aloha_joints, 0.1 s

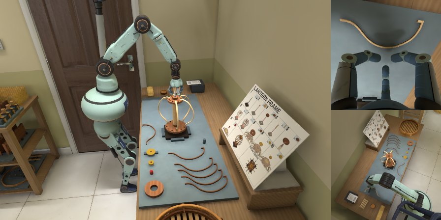R joints -1 36 109 8 28 16, 472 23 77, 2 7 -100, 92 -39 0, 26, tips 0 -21 133, 18 11 133, -18 10 133. Torso joints 307. Base. Camera 314 -1455 851, 4 85 -52, 100 -7 -5
[-0.013, 0.628, 1.905, 0.142, 0.492, 0.286, 0.18, 0.000, -0.021, 0.133, 0.018, 0.011, 0.133, -0.018, 0.010, 0.133, 0.307, 0.000, 0.000, 0.000]

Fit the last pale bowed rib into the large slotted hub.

[-0.077, 0.674, 1.858, 0.002, 0.502, 0.428, 0.18, 0.000, -0.021, 0.133, 0.018, 0.011, 0.133, -0.018, 0.010, 0.133, 0.307, 0.000, 0.000, 0.000]
